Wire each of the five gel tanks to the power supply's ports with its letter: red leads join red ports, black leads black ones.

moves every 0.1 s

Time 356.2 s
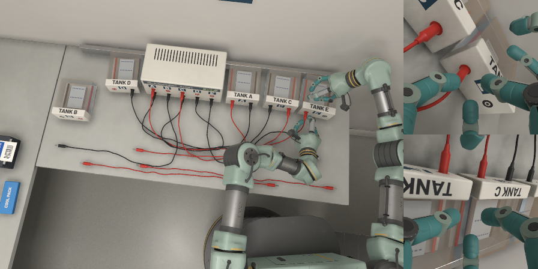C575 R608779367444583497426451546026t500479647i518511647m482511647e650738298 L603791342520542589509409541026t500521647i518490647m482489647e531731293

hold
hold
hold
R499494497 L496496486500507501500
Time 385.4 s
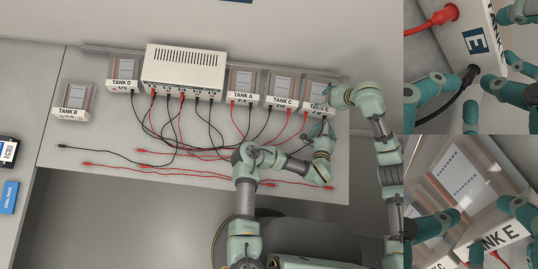C575 R621784365480593531501532405054t500479647i540520652m470526651e659753285 L622795340529540587491411544026t500520646i518489646m482489647e538754298

R500480498i487495498m509488497
Ri480491496m511484497
Ri482491496m510486497 L499496499
Ri489494497
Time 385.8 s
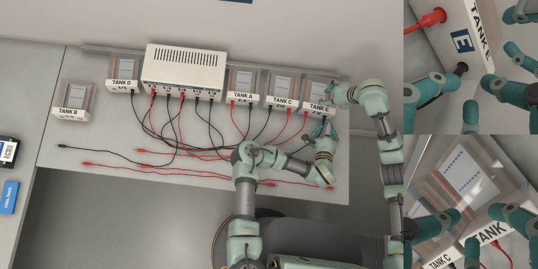C575 R621780364480593531501532405036t500479647i526514649m478515648e659750285 L622791338529540587491411544026t500521646i518490646m482490647e537752299

hold
Ri497499499
hold
R500498499
R501498499
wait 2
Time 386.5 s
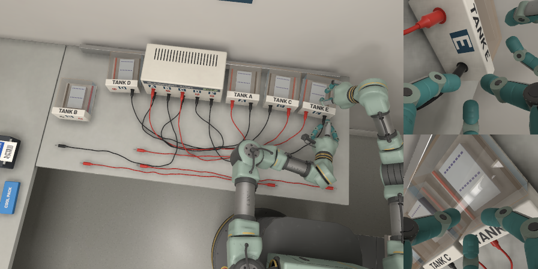C575 R621779365480593531501532405026t500479647i518511647m482511647e659750285 L621791338529540587491411544026t500521646i518490646m482490647e537752299

hold
Re502494501
Re508487501
Re512481501
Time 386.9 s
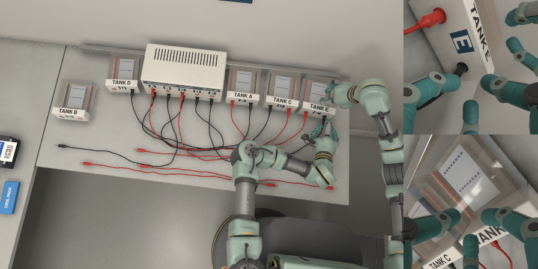C575 R621780365480593531501532405026t500479647i518511647m482511647e660749285 L621791338529540587491411544026t500521646i518490646m482490647e537752299

Re513478501
Re513475501
Re511473502
Re510473501
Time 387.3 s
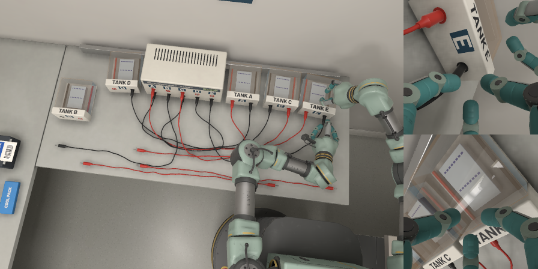C575 R621779365480593531501532405026t500479647i518511647m482511647e665742286 L622791338529540587491411544026t500521646i518490646m482490647e537752299

Re508472501
Re506473501
Re503475501
Re502477500
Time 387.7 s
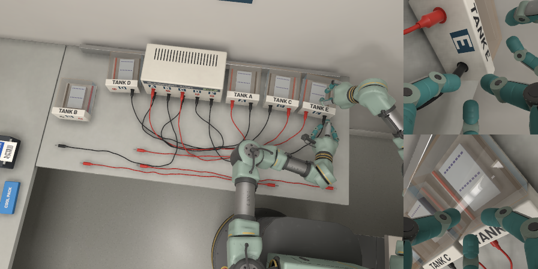C575 R621780365480593531501532405026t500479647i518511647m482511647e668733285 L622791338529540587491411544026t500521646i518490646m482490647e537752299

L499498499
hold
hold
hold
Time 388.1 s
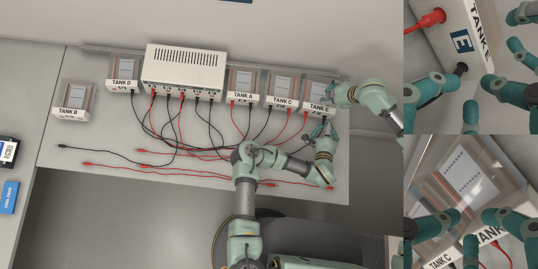C575 R621779365480593531501532405026t500479647i518511647m482511647e669729285 L622791338529540587491411544026t500521646i518490646m482490647e537752299

hold
R491494493502495500500 L483492493
R482489487504490500500 L466487488
R472485480505486500500 L449480484
R465484476506484500500 L439477483e443488502
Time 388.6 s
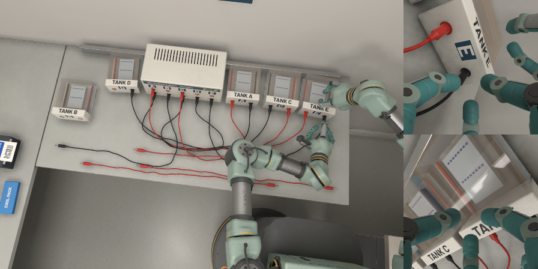C575 R618777362477592532508535407026t500479647i518511647m482511647e671729285 L615789336529540587491411544026t500521646i518489646m482490647e530752299

R462486473506484500500 L434475486
R460490472506483500500e499500501 L433474490
R460494472506483500500 L432474496
R459497472506483500500 L432473500
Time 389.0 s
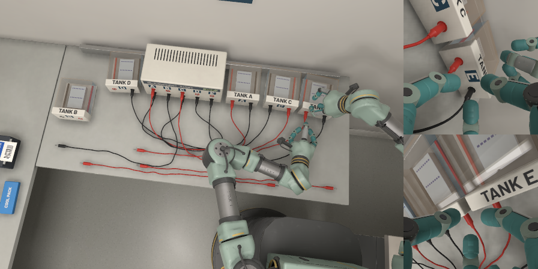C575 R606774354472590534523541412026t500479647i518511647m482511647e672728284 L595781333529540587491411544026t500521646i518489646m482490647e511746298

R459501471506483500500 L432473504
R459505471506483500500 L433473508
R460508472506483500500 L434473512
R461511473506484500500 L435473517
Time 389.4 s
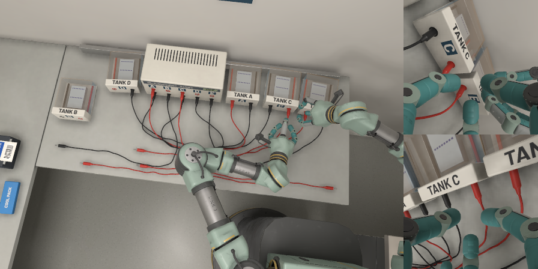C575 R593775346466588534538546420026t500479647i518511647m482511647e670731285 L574774335529540587491411544025t500521646i518489646m482490647e489737292

R462514473506484501500 L436473521
R464517474506484501500 L439474526e441470460
R468518477506483501500 L444476528
R474518480506484500500 L452478528
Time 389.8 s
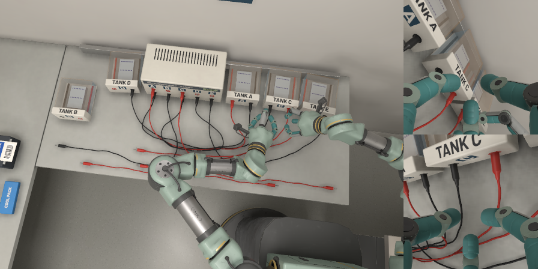C575 R582780338460585533551551430026t500479647i518511647m482511647e667736285 L555766342529540587491411544025t500521646i518489646m482490647e470729280

R483512486504488500500 L467484520
hold
R497502496 L493495504
hold
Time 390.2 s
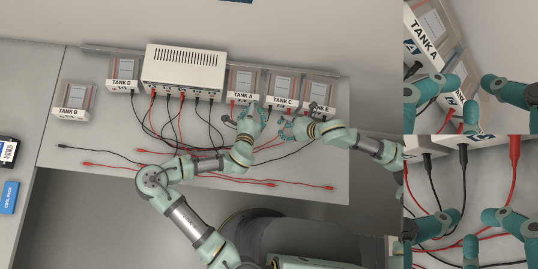C575 R578784335457584532558553438026t500479647i518511647m482511647e666740285 L547763347529540587491411544025t500521646i518489646m482490647e464725274

hold
hold
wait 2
L502499499
R502499499 L503499499
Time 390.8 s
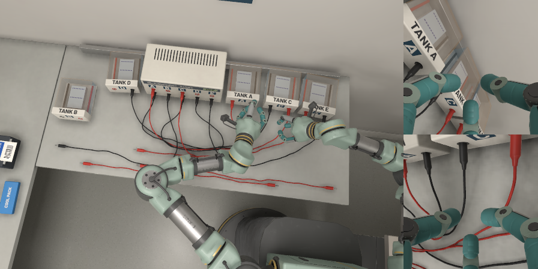C575 R577784335457584531558553438026t500479647i518511647m482511647e666740285 L546763347529540587491411544025t500521646i518489646m482490647e464725273

hold
hold
hold
hold
B500503503
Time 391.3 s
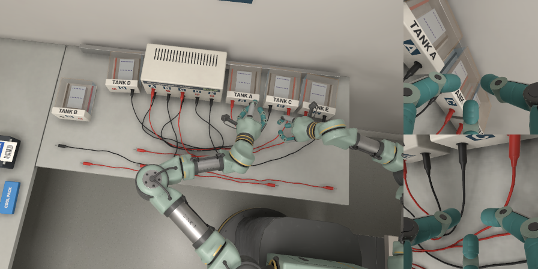C575 R578784335457584531558553438026t500479647i518511647m482511647e666740285 L547763347529540587491411544025t500521646i518489646m482490647e465726274

B502511515
B504525532
B506538550
B507549562
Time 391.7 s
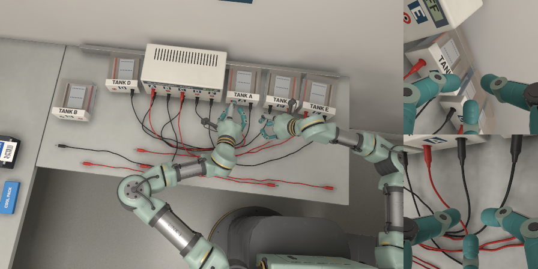C575 R554784337453584527564553444026t500479647i518511647m482511647e650740294 L522763345519540589487411543025t500521646i518489646m482490647e450726266

B507554569
B507555570
B506551565
B505543555
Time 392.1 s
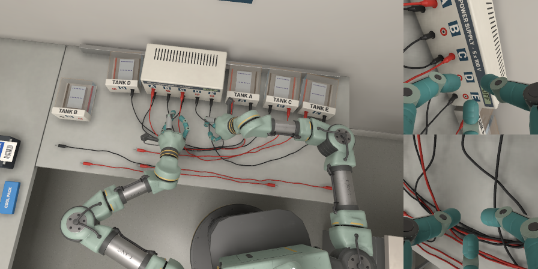C575 R509784334450585519573552456026t500479647i518511647m482511647e608740309 L476763337505540591479411540025t500521646i518489646m482490647e417726244

B504531540
B503516522
hold
L506498501
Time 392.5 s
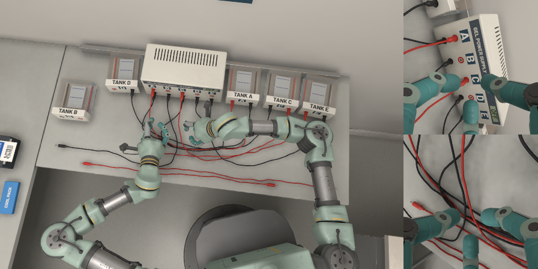C575 R491784330449585515576553462026t500479647i518511647m482511647e592740313 L458763330498540592477411539025t500521646i518489646m482490647e406725234

hold
hold
hold
hold
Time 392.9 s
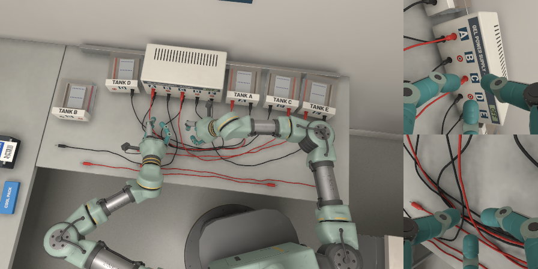C575 R491784330449584515576553461026t500479647i518511647m482511647e592740313 L458763330497540592476411539025t500521646i518489646m482490647e406726233

hold
hold
R501499497500499500500 L503498499
R492505486502494501500
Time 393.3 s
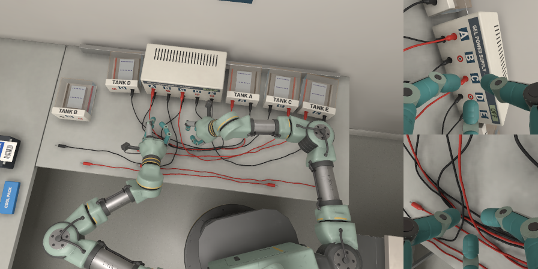C575 R492784330448584515576553461026t500479647i518511647m482511647e592740313 L459763330497540591477411539025t500521646i518489646m482490647e406726233

R482512473504488502500
R474520461506482503500
R471524455507480503500
R473529458507481503500
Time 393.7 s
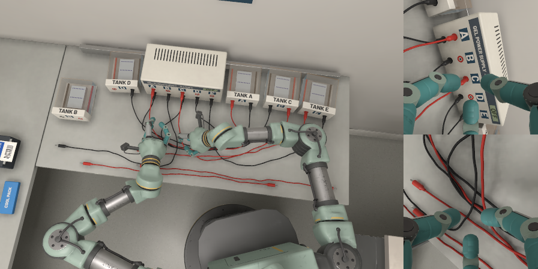C575 R484790319444583510580556478026t500479647i518511647m482511647e588745312 L458763330497540591477411539025t500521646i518489646m482490647e406726233

R478531466506483503500
R486525478504488502500
hold
R498505494
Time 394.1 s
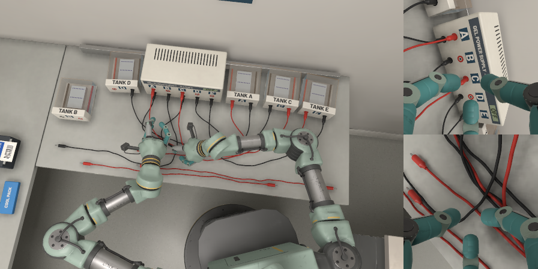C575 R479797312442581507581558490026t500479647i518511647m482511647e584753310 L458763330497540591477411539025t500521646i518489646m482490647e406726233

hold
R501499498
hold
R501500499
R500507499
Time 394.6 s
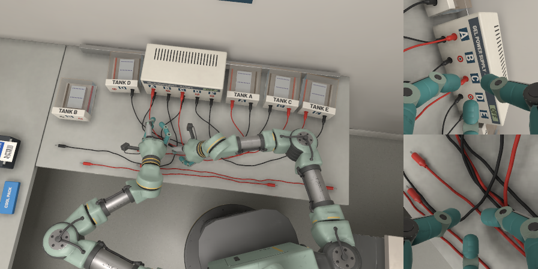C575 R479798311442581506581559491026t500479647i518511647m482511647e584753309 L458763330497540592477411539025t500521646i518489646m482490647e406726233

R500514498
R500519498
R500519498t500503500i497498500m503498500
R501515499t500504499i495497498m505497498
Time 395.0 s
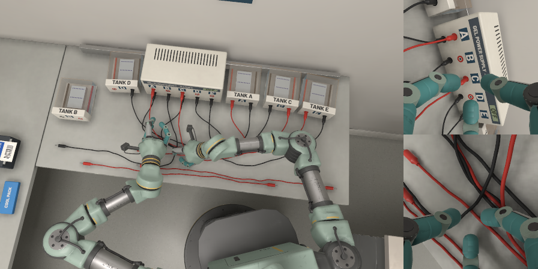C575 R479802311442581506581559491026t500479647i518510647m482510647e583757308 L458763330497540591477411539025t500521646i518489646m482490647e406726233

R501510499t500503500i498499500m502499500
Rt500504499i495497498m505497498
Rt500500501i501500501m500500501
Rt500499500i502501501
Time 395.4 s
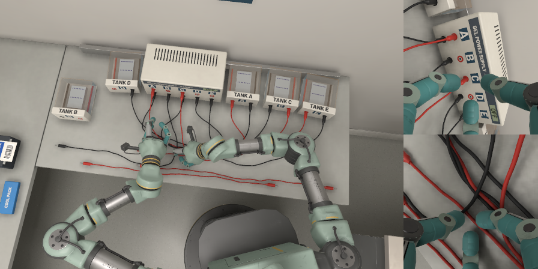C575 R479805311442581506581559491015t500484646i513507646m487508646e583759308 L458763330497540591477411539025t500521646i518489646m482490647e406726233

Rt500503500i498500501m502499501
Rt500505500i497499500m504498500
Ri496498500m504498500
Rt500505500i495498500m505497500
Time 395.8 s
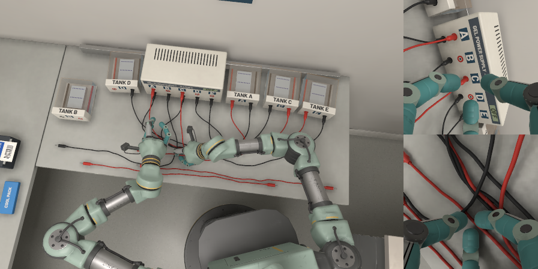C575 R479806311442581506581559491009t500488647i512506647m490506647e583759308 L458763330497540591477411539025t500521646i518489646m482490647e406726233

R501499499500500501500t500505500i496498500
Rt500505500i495498500m505497500
Rt500505500i495498500m505497500
Rt500505500i495497500m505497500
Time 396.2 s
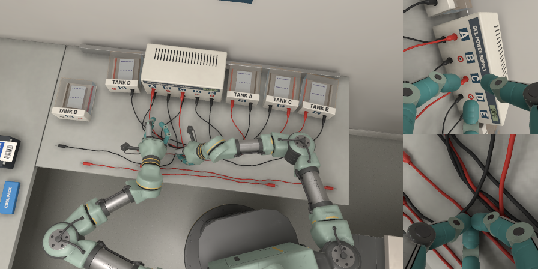C575 R479806311441581506580559491000t500493647i508505648m493504648e584759308 L458763330497540591477411539025t500521646i518489646m482490647e406726233

Rt500506499i494497499m506496499
Rt500507499i493496499m507496499
Rt500505498i495497497m506497497
Rt500510495i490494494m511493493
Rt500515492i484491490m517490489
Rt500517491i482489488m519488487
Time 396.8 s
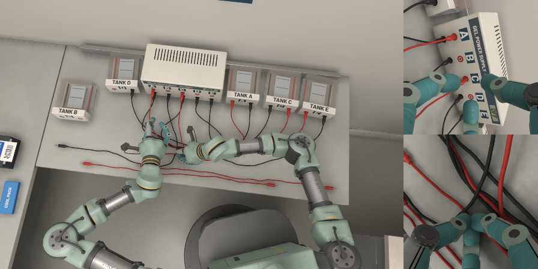C575 R479806311441581506580559491000t500494649i506504648m495504649e584759308 L458763330497540592477411539025t500521646i518489646m482490647e406726233

Ri482489488
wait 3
R501500499
R502500498
R507500494
R514500490
R521500485
R526500482
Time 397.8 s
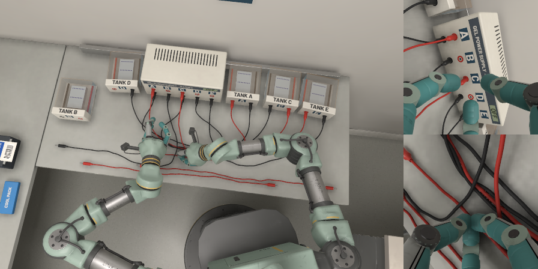C575 R481806310441581506580559491000t500494648i506504648m495503649e586759308 L458763330497540591477411539025t500521646i518489646m482490647e406726233

R530500481
R531500482
R525500487
hold
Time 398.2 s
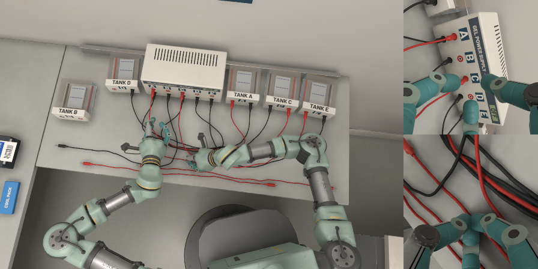C575 R490806305441580507580559491000t500494648i506504648m495503649e594760308 L459763330498540592477411539025t500521646i518489646m482490647e406726233

hold
hold
hold
hold
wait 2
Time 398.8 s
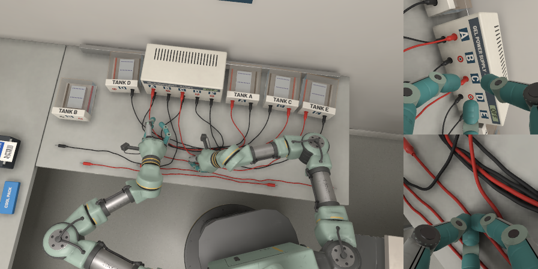C575 R491806304441581506580559491000t500494649i506504648m495503649e596760308 L458763330497540591477411539025t500521646i518489646m482490647e406726233

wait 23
R510500496
R520500492
R531500490
R539500489
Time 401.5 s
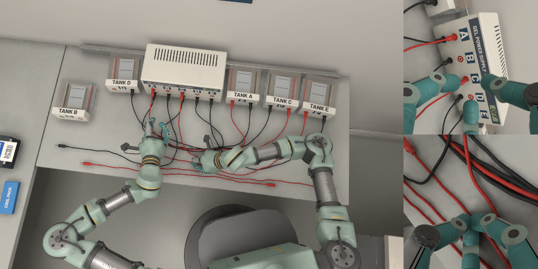C575 R495806303441580507580559491000t500494649i506503648m495503649e600760308 L458763330497540591477411539025t500521646i518489646m482490647e406726233

R543500490e540503494
R546500491e543502492
R547500492e545502490
R547500493
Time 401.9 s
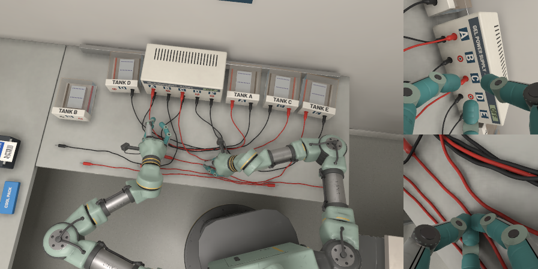C575 R506806300441580507580559491000t500494649i506503648m495503649e612761306 L459763330498540591477411539025t500521646i518489646m482490647e406726233

R547501493
R546501494
R543501494
R538500494
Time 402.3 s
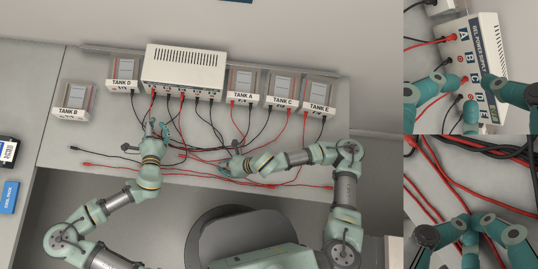C575 R521806299441580507580560491000t500494649i506503648m495503649e626760302 L458763330497540592477411539025t500521646i518489646m482490647e406726233

R532500495
R525500496
R516501497
hold
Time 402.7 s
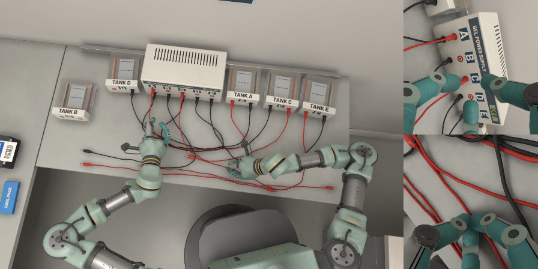C575 R529806298441580507580560491000t500494649i506503648m495503649e634758299 L458763330497540592477411539025t500521646i518489646m482490647e406726233

R505501498
hold
hold
hold
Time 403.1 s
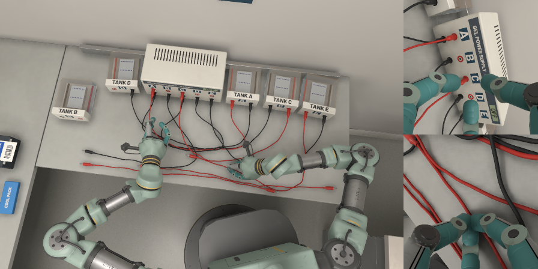C575 R530806298441580506580560491000t500494649i506503648m495503649e635758299 L458763330497540591477411539025t500521646i518489646m482490647e406726233

R501500499
hold
hold
hold
